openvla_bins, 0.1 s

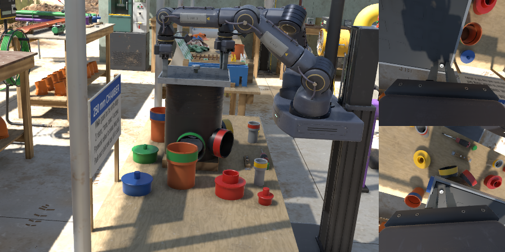R 153 -267 2023, -4 95 30, 36 29 -89, 17. L -98 -211 1810, -4 95 30, 4 30 -95, 17. Base. Camera 1420, 4 -95 -30

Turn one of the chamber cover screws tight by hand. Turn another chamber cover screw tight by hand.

128 128 128 129 94 117 40 128 128 128 130 89 116 40 128 128 128
